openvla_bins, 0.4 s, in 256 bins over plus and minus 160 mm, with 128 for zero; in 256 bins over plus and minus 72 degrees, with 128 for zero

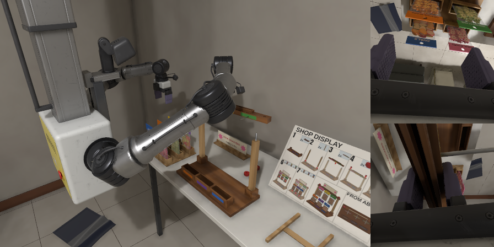R 160 -75 1112, 5 90 44, -71 34 -62, 29. L -119 -137 1428, 4 90 44, 59 33 -73, 94. Camera 801, -4 -90 -44

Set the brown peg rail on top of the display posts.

123 147 140 129 138 133 47 128 128 128 128 128 128 255
